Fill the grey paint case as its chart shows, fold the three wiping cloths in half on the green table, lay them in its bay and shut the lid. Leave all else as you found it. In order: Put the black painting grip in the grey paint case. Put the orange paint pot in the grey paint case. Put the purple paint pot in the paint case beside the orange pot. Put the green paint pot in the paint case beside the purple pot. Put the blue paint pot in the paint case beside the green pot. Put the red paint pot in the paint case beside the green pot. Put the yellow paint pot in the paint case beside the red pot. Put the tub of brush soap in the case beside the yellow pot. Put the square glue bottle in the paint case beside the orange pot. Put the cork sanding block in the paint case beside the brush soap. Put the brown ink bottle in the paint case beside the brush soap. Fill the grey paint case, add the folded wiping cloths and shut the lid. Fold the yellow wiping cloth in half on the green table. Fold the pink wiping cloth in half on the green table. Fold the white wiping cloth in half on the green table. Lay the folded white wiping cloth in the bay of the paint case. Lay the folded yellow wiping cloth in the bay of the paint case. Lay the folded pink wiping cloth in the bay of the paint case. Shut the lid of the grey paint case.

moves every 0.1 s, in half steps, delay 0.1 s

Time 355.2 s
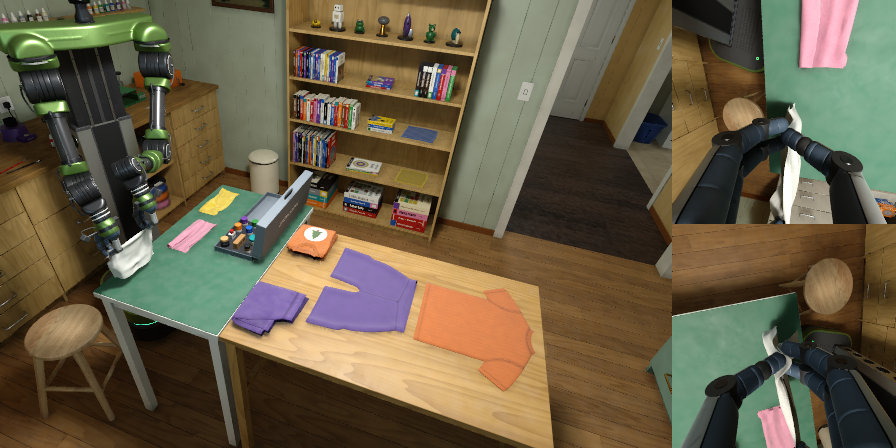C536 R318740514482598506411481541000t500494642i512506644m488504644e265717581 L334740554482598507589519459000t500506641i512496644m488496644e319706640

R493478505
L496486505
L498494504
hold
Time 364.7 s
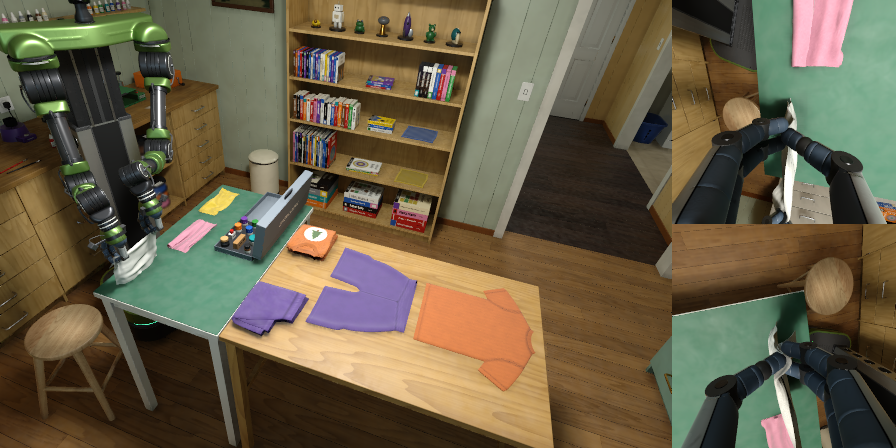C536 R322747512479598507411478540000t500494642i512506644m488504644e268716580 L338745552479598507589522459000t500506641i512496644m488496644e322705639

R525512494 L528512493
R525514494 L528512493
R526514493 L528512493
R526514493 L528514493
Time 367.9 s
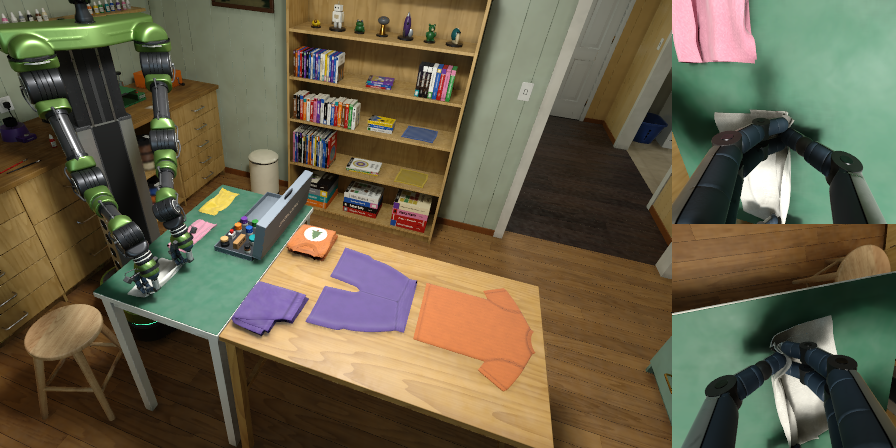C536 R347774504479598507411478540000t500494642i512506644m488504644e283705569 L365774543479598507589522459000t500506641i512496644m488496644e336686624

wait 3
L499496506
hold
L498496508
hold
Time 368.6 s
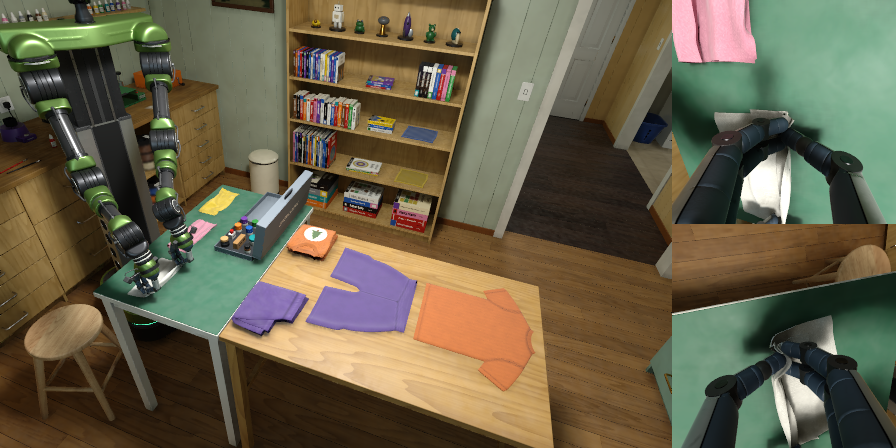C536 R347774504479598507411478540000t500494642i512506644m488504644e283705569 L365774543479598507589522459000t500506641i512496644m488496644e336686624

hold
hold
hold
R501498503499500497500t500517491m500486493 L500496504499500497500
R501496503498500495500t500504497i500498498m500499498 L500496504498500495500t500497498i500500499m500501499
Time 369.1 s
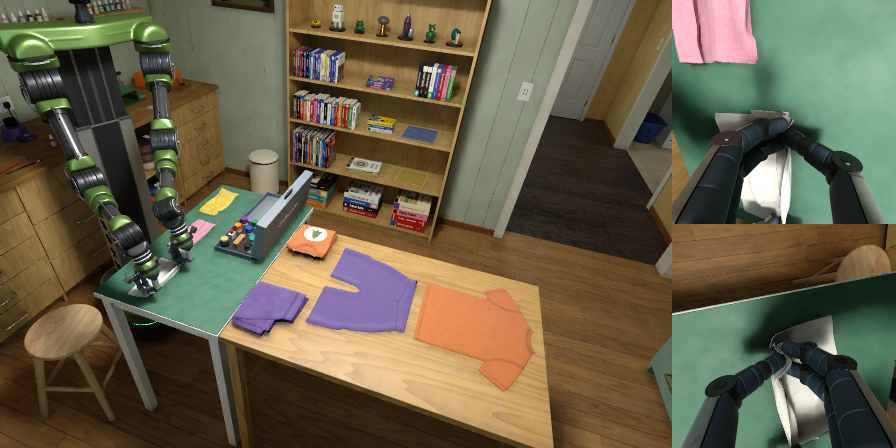C536 R347774504479598507411478540000t500494642i512506644m488504644e283705569 L364774543479598507589522459000t500506641i512496644m488496644e336687625

R501496503497500492500t500478504i500523503m500524503 L498496504497500492500t500523505i500478504m500479504
R502494501496500489500t500461504i500540502m500541502 L497496505496500489500t500539505i500464504m500464504
R502494501495500487500t500463504i500536502m500537502 L498494504495500487500t500537504i500468503m500467503
R502494501495500487500t500476500i500524499m500524499 L498494504494500486500t500524499i500474499m500473499
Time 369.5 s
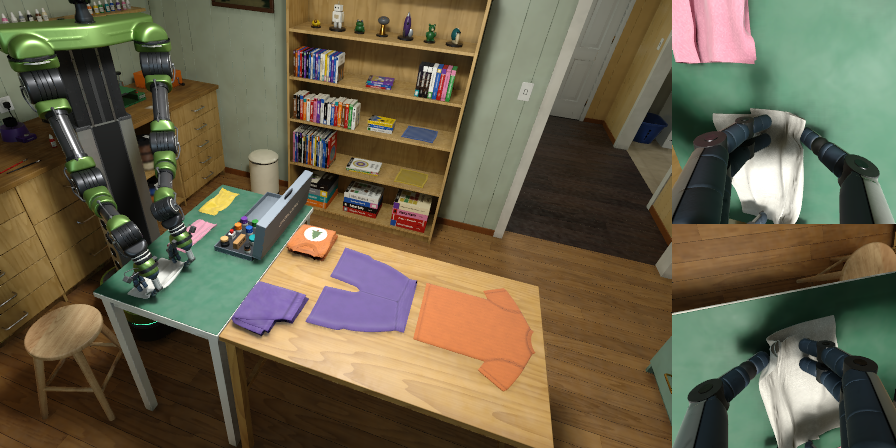C536 R347774504483598506410482541032t500475645i512524647m488524647e282706570 L365774543483598506589518459030t500525646i512478647m488479648e334690626

R501496503494500484500m500511499 L498496504494500484500m500485498
R502494501494500484500 L498496504494500484500t500505499
R502496501494500484500 L500496504496500485500
R502494501495500487500t500499500 L499496502495500487500
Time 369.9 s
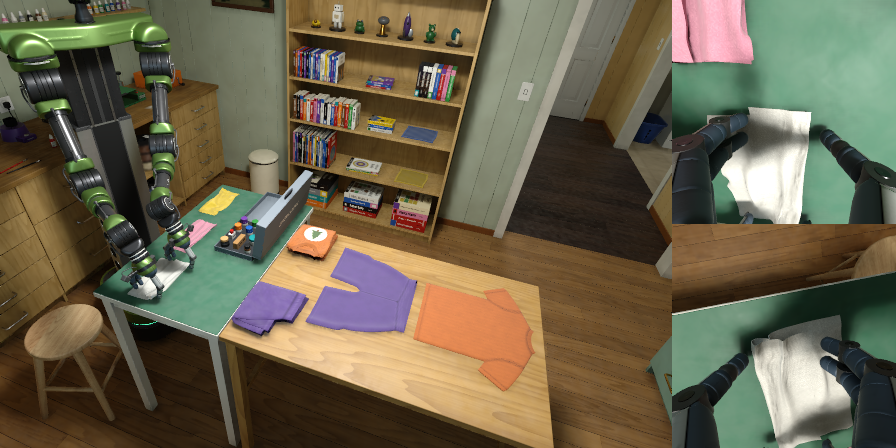C536 R348774503492600503409491541079t500452646i512548646m488548646e279709573 L365773543492600503591509459079t500549645i512453647m488453647e332694630

R502494501495500488500 L499496502495498488500
R502496501496500489500 L500496500495498488500
R503496499496500489500 L501496503495500491500
R505494498495500491500 L501496503495500491500
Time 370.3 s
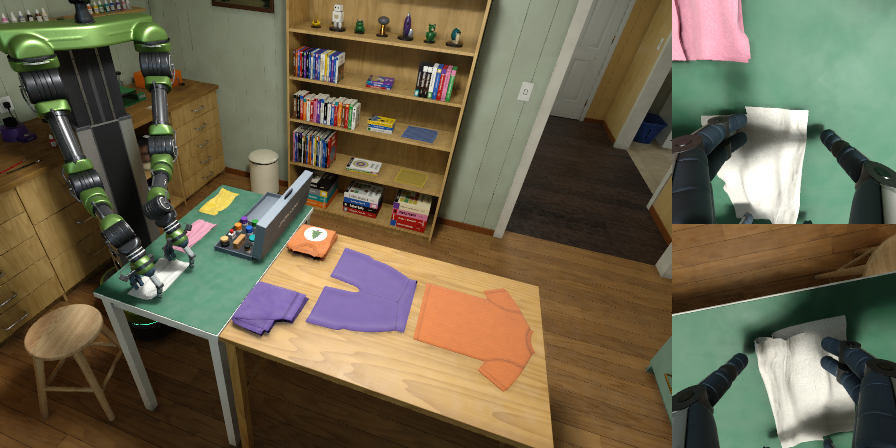C536 R348773503497600501409497541080t500451646i512548646m488548646e276711574 L365773543497600501591503459080t500549645i512452646m488452646e330697632

R504494500495498491500 L501496503495500491500
R504496500495498491500 L499494502495498491500
R503496499495498491500 L499494502495498491500
R503494499495500491500 L499494502497498492500
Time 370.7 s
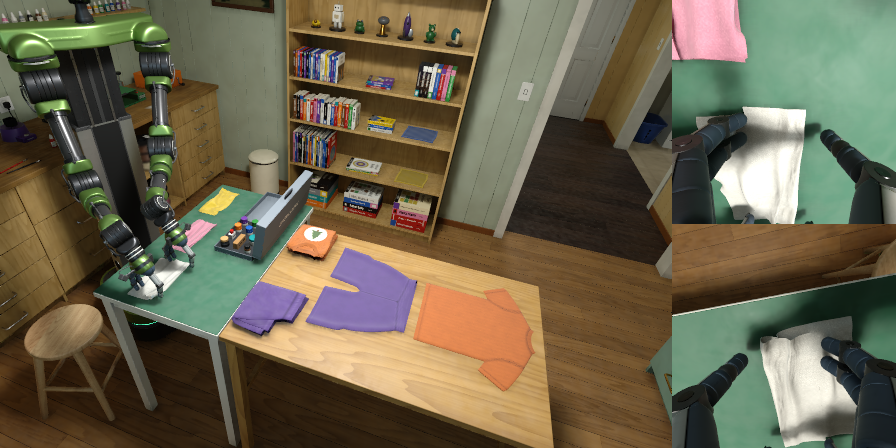C536 R349773502503600499409503540080t500451646i512548646m488548646e275712575 L365772543503600499591497459080t500549645i512452646m488452646e328698633

R503494499497500492500 L499496502497500492500
R503494499497500492500 L502496501497500492500
R503496499497498492500 L502496501495500491500
R503496499497498492500 L500494500
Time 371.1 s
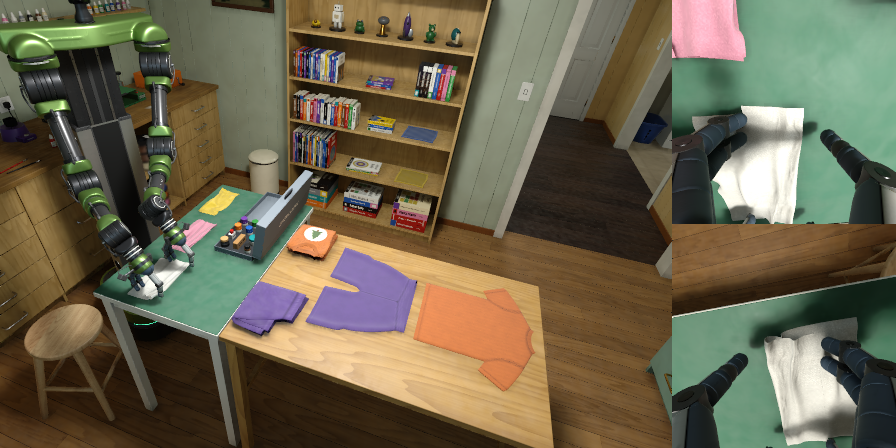C536 R350772502507600497409507540080t500451646i512548646m488548646e274713576 L365772542506600497591493460080t500549645i512452646m488452646e327699634

R503496499496498494500 L499494502496498494500
R502496501496500494500 L499494502496498494500
R502496501
L499498502499500497500
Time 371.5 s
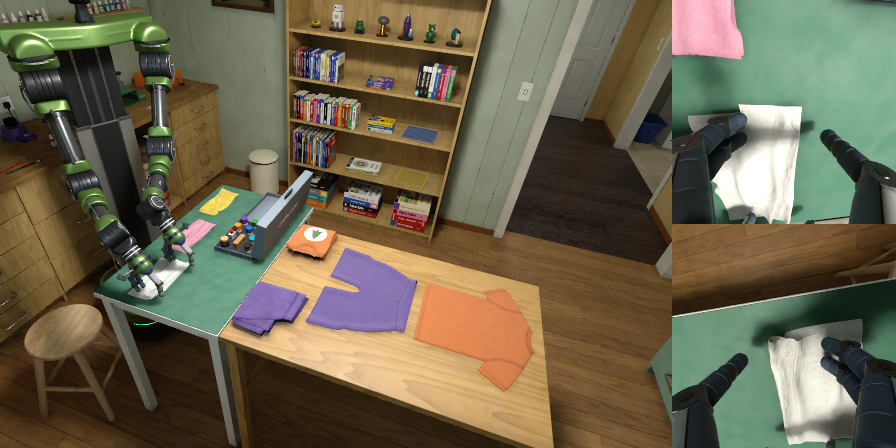C536 R351772501511599496409511539080t500451646i512548646m488548646e273713577 L365771542510599495591489461080t500549645i512452646m488452646e326700635

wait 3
L500498504
hold
R500496504
hold
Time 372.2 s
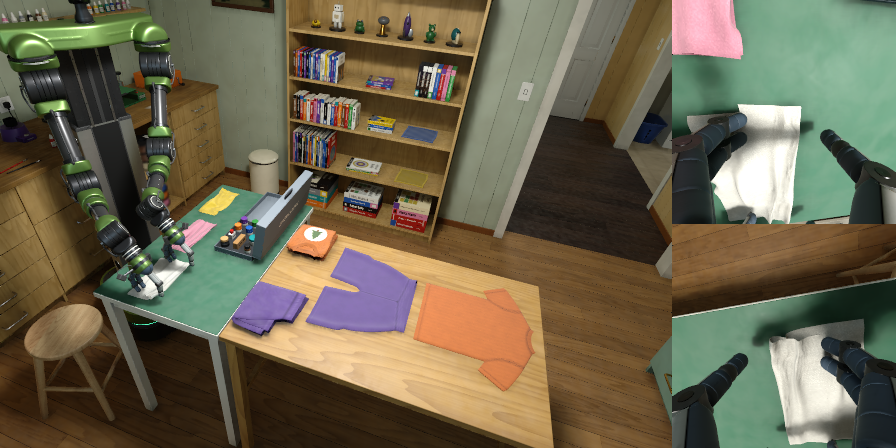C536 R351772501511599495409512539080t500451646i512548646m488548646e272714577 L365772542511599495591488461080t500549645i512452646m488452646e326700635

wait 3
R501500503 L501502503
R500504504 L501506503
R500508504 L503508504
R502510505 L503510504
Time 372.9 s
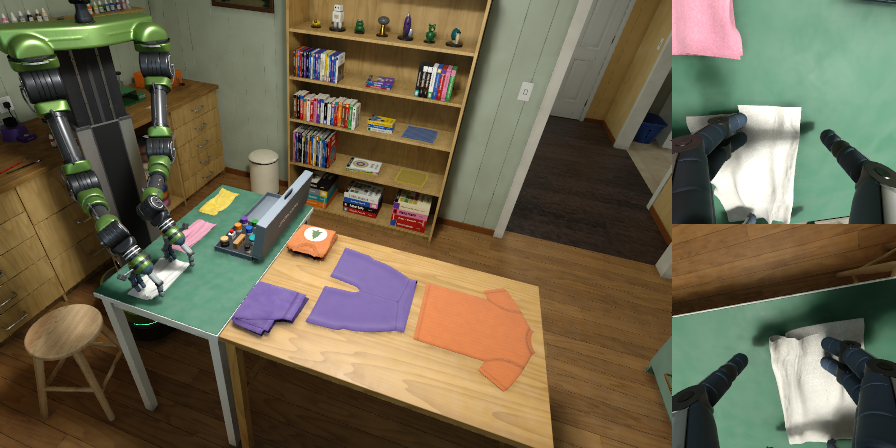C536 R351772501511599495409512539080t500451646i512548646m488548646e272714577 L365772542511599495591488461080t500549645i512452646m488452646e326700635

R500510504 L503510504
R500510504 L502510505
R500508504 L500508504
R498506504 L498506504
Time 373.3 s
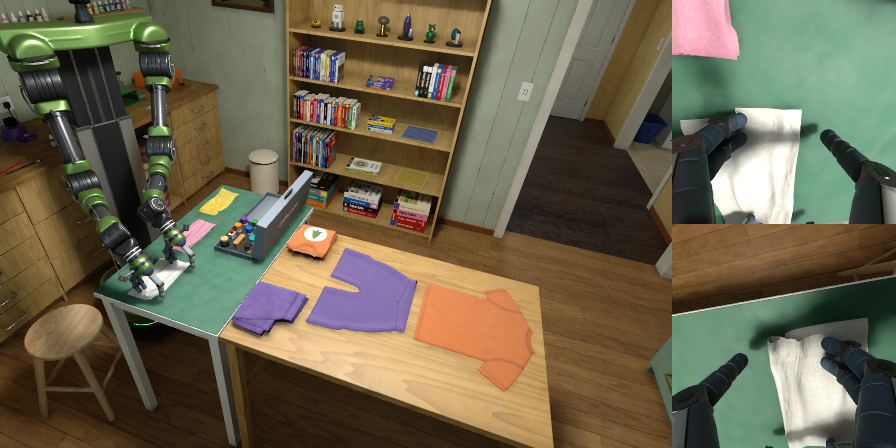C536 R351774502511599495409512539080t500451646i512548646m488548646e273714577 L366774542511599495591488461080t500549645i512452646m488452646e326700634

R496504503 L496502505
R494500504 L491500505
R490500502 L487500505
R488498503 L482498505
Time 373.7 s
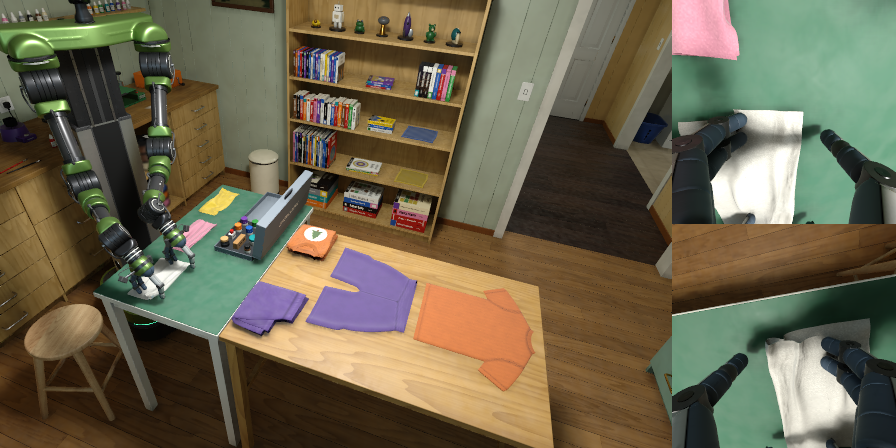C536 R351775502511599495409512539080t500451646i512548646m488548646e272714577 L365775542511599495591488461080t500549645i512452646m488452646e326700634

R486498502 L478498505
R485498504 L477498506
R485498504 L475500506
R483498503 L475498506
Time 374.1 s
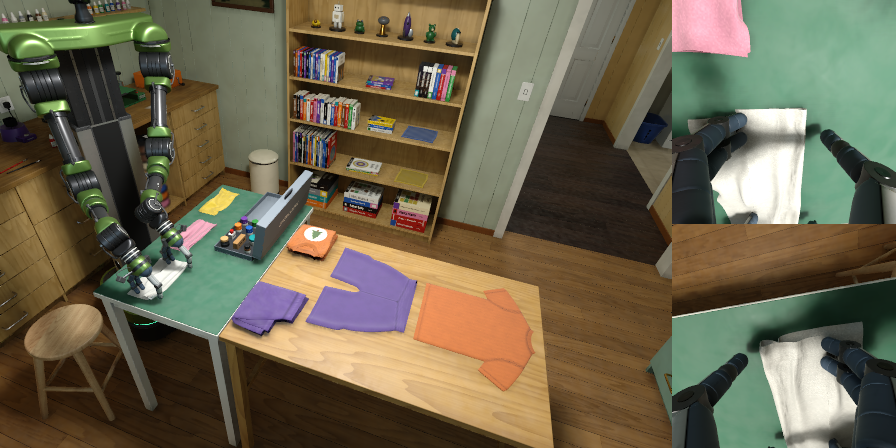C536 R349775502511599495409512540080t500451646i512548646m488548646e271714578 L362775543511599495591488461080t500549645i512452646m488452646e325701635

R483498503 L475498506
R483498503 L475498506
R483498503 L475498506
R483498503 L475498506
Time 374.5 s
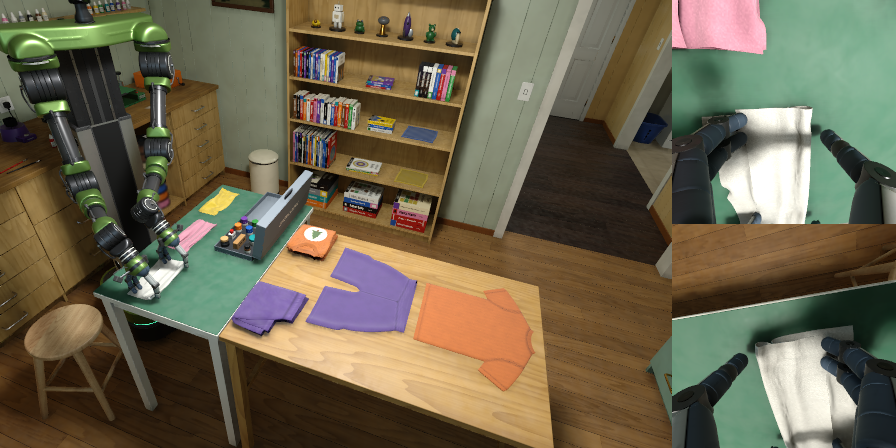C536 R347775502511599495409512539080t500451646i512548646m488548646e270715579 L359775543511599495591488461080t500549645i512452646m488452646e323702636

R483498503 L475498506
R483498503 L474498507
R483498503 L474498507
R485498504 L477498506
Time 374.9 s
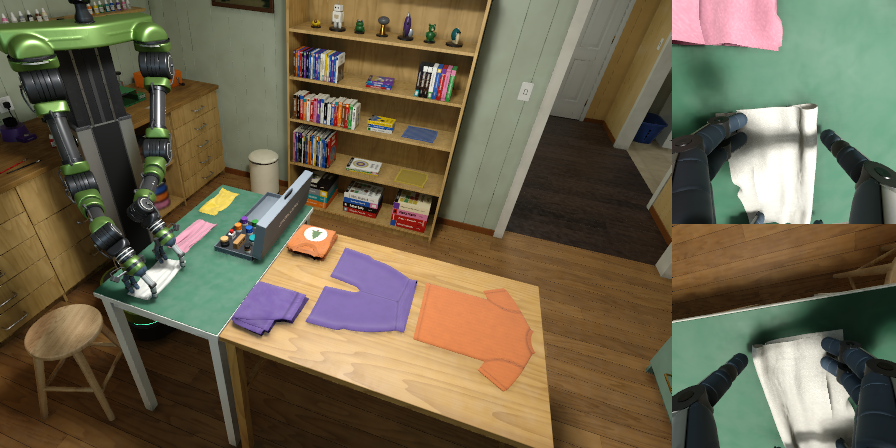C536 R344775502511599495409512539080t500451646i512548646m488548646e268716580 L355775544511599495591488461080t500549645i512452646m488452646e321703637

R486498502 L480498504
R488498503 L483498503
hold
hold
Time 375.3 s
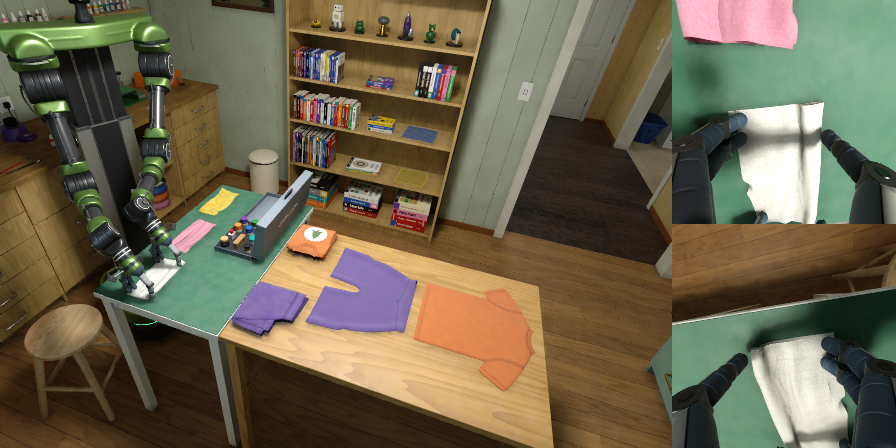C536 R342775502511599495409512539080t500451646i512548646m488548646e267717581 L352775544511599495591488461080t500549645i512452646m488452646e320704638

hold
L498498504
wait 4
Rm500501501
L501500503
hold
Rm500501500
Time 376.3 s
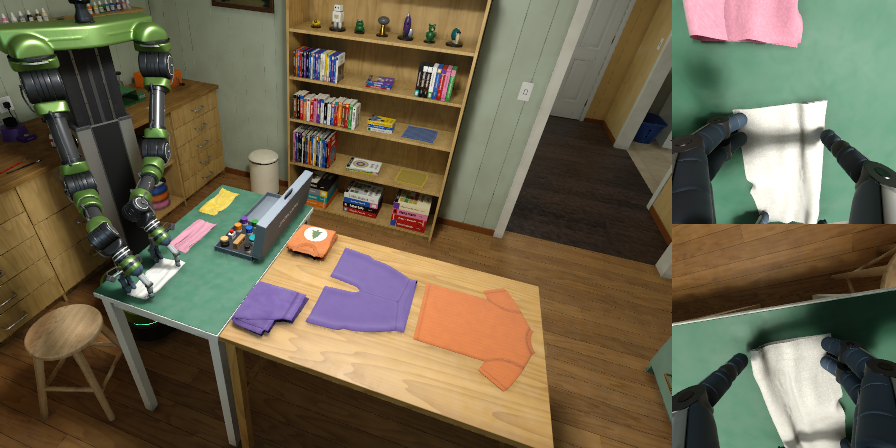C536 R341775502511599495409512539080t500451646i512548646m488548647e267717581 L351775544511599495591488461080t500549645i512452646m488452646e320704638

L499498502
hold
L499498502
hold
R499496502 L499496502
R499492502 L499492502i500500501
R499486502m500501499 L499486502
R499482502 L501482503
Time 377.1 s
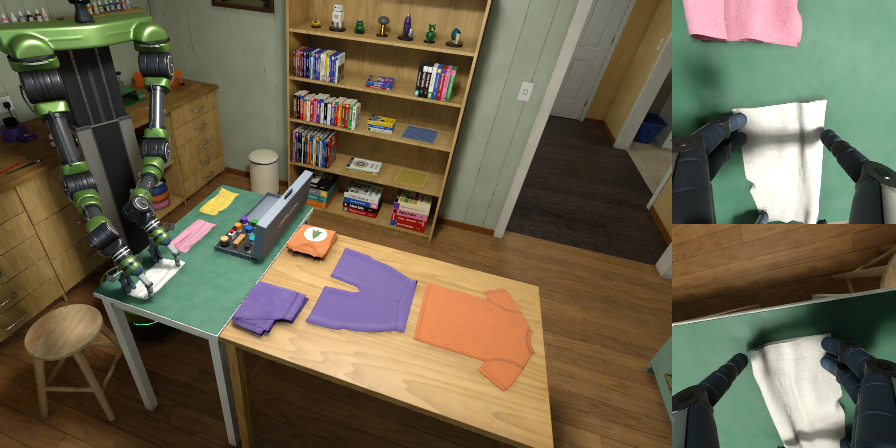C536 R341775502511599495409512539080t500451646i512548646m488548647e267717581 L351775544511599495591488461080t500549645i512452647m488452646e320704638

R501478503 L500480504
R501480503 L500480504i500500499
R501484503 L500484504
hold
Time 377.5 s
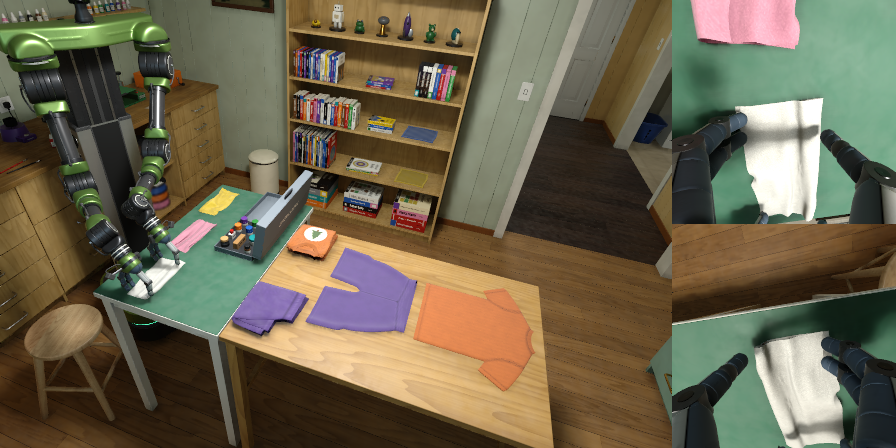C536 R341772502511599495409512539080t500451646i512548646m488549646e266717581 L351772544511599495591488461080t500549645i512452647m488452646e319704639

R499492502m500499501
L499496502
hold
hold
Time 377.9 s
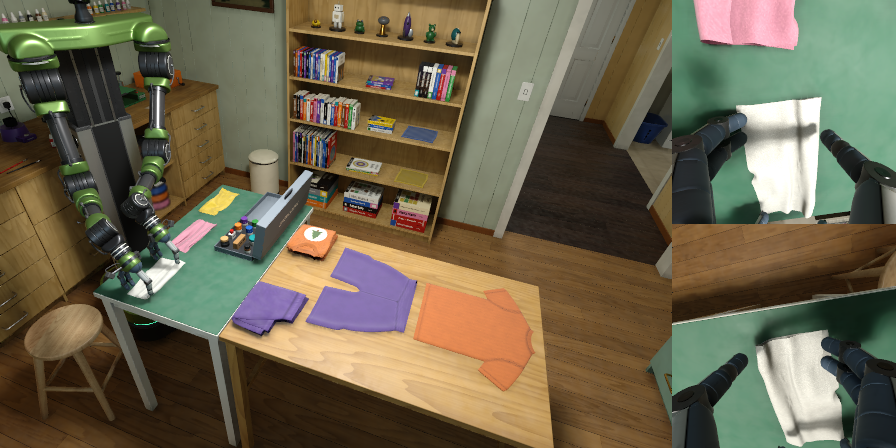C536 R341771502511599495409512539080t500451646i512548646m488548647e266717581 L351771544511599495591488461080t500549645i512452646m488452646e319705639

hold
R503498504501498503500t500508500i500491501m500492500 L505498503t500491500i500509500m500509500
R505496504501496503500t500512500i500487501m500489500 L508498502501498503500t500488500i500513500m500512500
R509496504502492505500t500512500i500488500m500489500 L514496503502496505500t500488500i500513500m500512500
R511494505501490507500t500507500i500494500 L517494502503494508500t500499500i500501500m500501500
R513494506503490508500t500508499i500494499m500493499 L520494501503494508500t500491499i500506500m500507500
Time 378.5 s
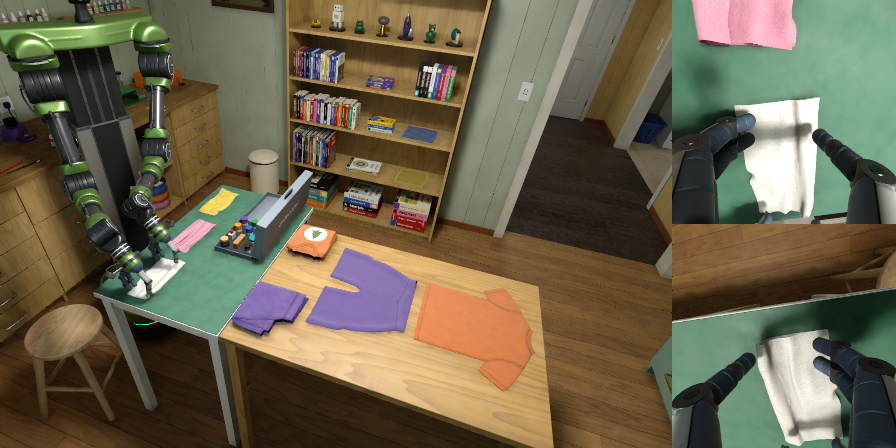C536 R342771502510599496408511538059t500462646i512538647m488538647e267716580 L352771544510599496592489461059t500539645i512463646m488462646e320704638

R513494506502488510500t500503500i500497500m500497500 L521494502503494508500t500496500i500503500m500503500
R514494507504488511500t500507499i500494499m500494499 L521494502502494510500t500495500i500505500m500505500
R514492507504488511500t500517496i500487498m500487498 L521494502504494511500t500494499i500505499m500505499
R514492507505488509500t500504500i500497500m500497500 L521492502504494511500t500483496i500513498m500513498
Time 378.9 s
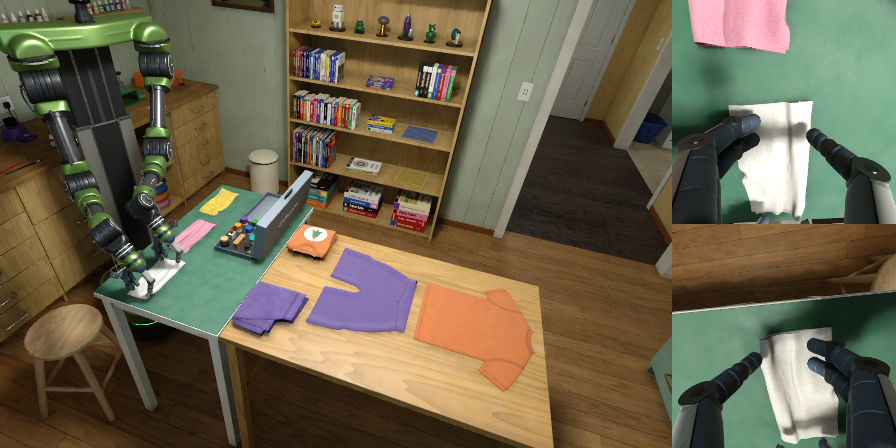C536 R343771503506600497406507533049t500467645i512533646m488533647e270715578 L354771544506600498593493464050t500533645i512466646m488466647e322702636

R512494508503490508500t500494501i500503501m500503501 L520494501503494508500t500497500i500503500m500503500
R511494505501490507500 L517494502503494508500t500506502i500497501m500498501
R508496506501492507500m500503500 L515496501m500495501
Ri500501500 Lt500505501
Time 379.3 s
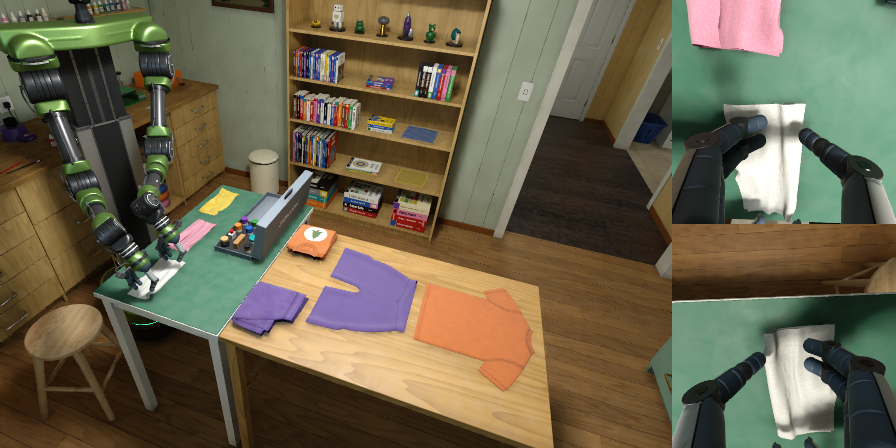C536 R345770503501600500404501527043t500470645i512530647m488530647e273713576 L358770543501600500594499467038t500527645i512473646m488472646e325700634

L505496503501498503500
hold
hold
hold
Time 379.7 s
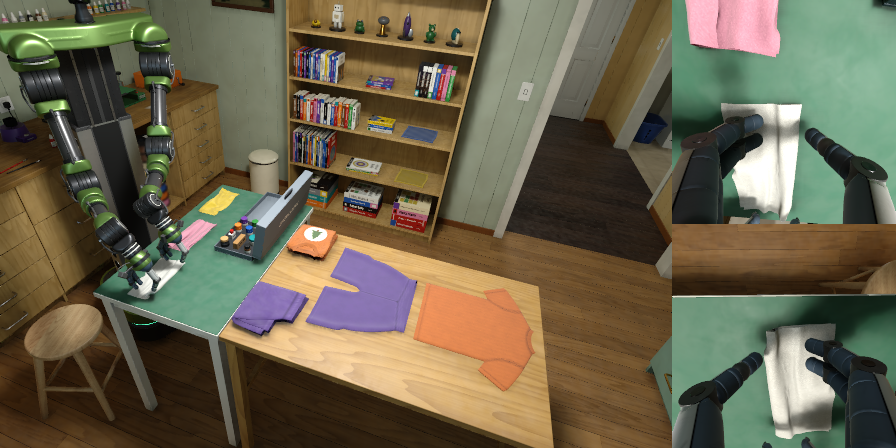C536 R346770504499600500403499525046t500468645i512531647m488531646e274712575 L359770543499600500595501468045t500532646i512469646m488470646e326698633

R502504501 L499506502
R504512502501500503500 L499514502501500503500
R504520500 L499522502
R504524500500500504500 L499524502
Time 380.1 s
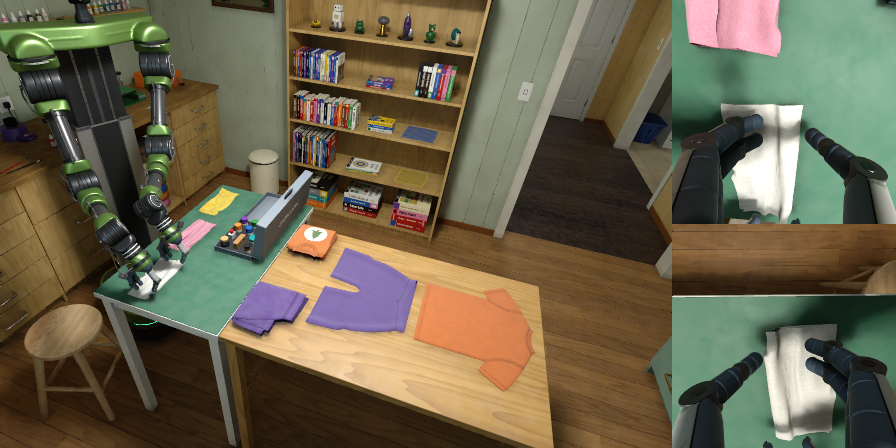C536 R346771504498600500403498525046t500468645i512531647m488531646e274712574 L359771543498600501595502469046t500532646i512469646m488470646e326698632

R504526502501500503500 L498524504501500503500
R501522503 L498522504
R501516503 L498516504
R499512502 L498512504
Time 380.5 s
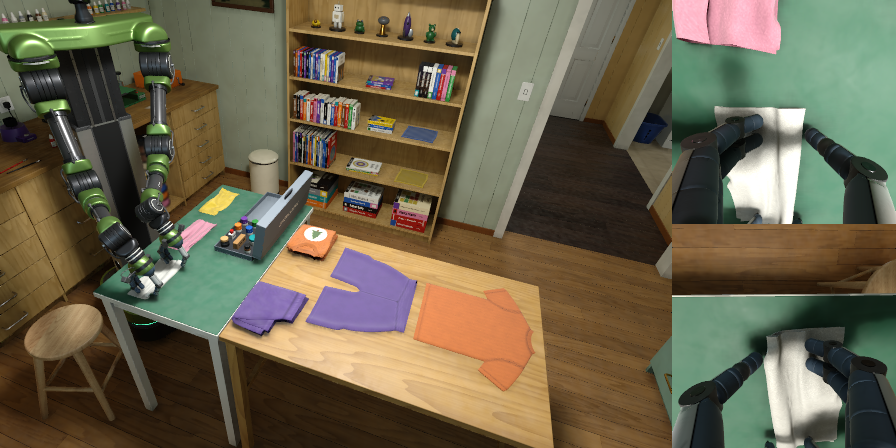C536 R347775503497600501403497525046t500468645i512531647m488531646e276711573 L359775543497600501595504469046t500532646i512469646m488470646e327696630

R499508502 L501508503
R499506502 L501506503
hold
hold
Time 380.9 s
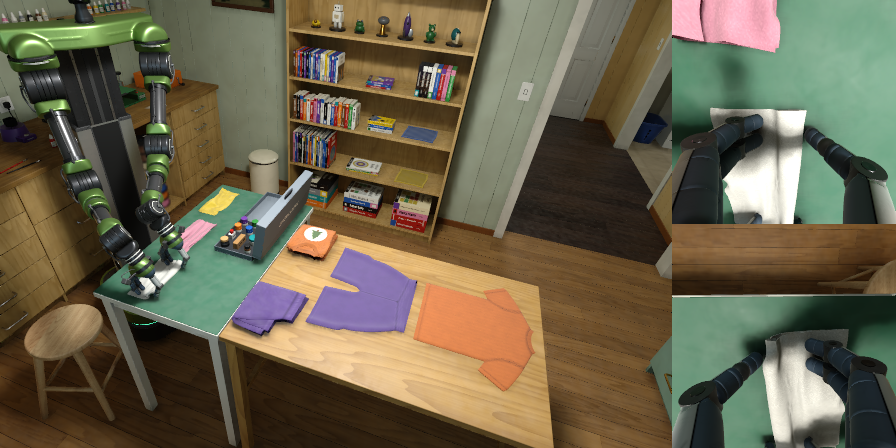C536 R347776503497600501403497525046t500468645i512531647m488531646e276710573 L359776543497600501595504469045t500531646i512469646m488470646e327695629

Lt500501500
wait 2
Rt500508500i500492500m500492500 Lt500492500i500508500m500508500
Rt500502500i500498500m500499500 Lt500498500i500502500m500502500
Rt500509498i500493499m500493499 Lt500490498i500507499m500507499
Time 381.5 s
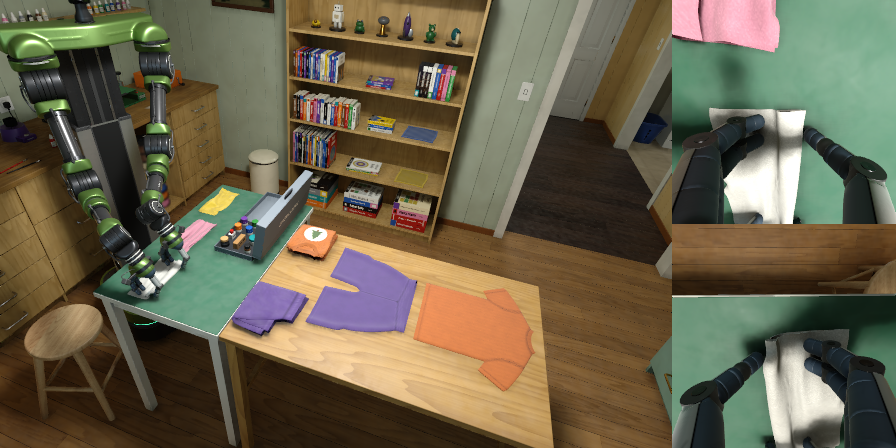C536 R347776503497600501403497525040t500471645i512528647m488528646e276710573 L359776543497600501595503469039t500529646i512473646m488473647e327695629

Rt500517495i500487497m500487497 Lt500482495i500512497m500512497
Rt500521493i500483495m500483495 Lt500478492i500516495m500516495
Rt500517494i500485496m500485496 Lt500483494i500515496m500515496
Rt500511496i500489497m500489497 Lt500490497i500511498m500511498
